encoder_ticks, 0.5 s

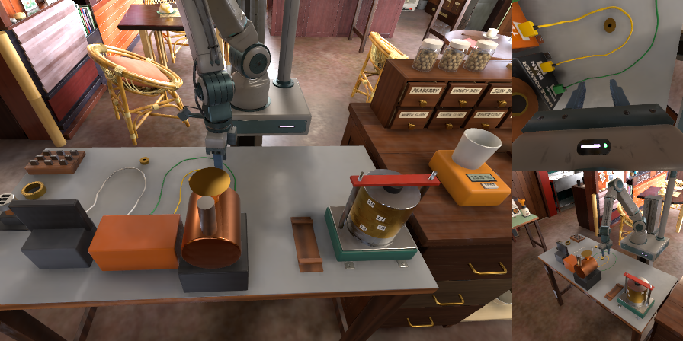R joints 64 29 57 131 -40 39 -58, 413 -96 135, 0 0 -100, -99 16 0, 45. Torso joints 559. Base. Camera 998 -55 659, -72 7 -69, 7 100 3
2771,2379,2694,3539,1591,2495,1388,45,559,0,0,2048

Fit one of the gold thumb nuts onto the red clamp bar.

2856,2428,2573,3574,1482,2407,1322,45,559,0,0,2048
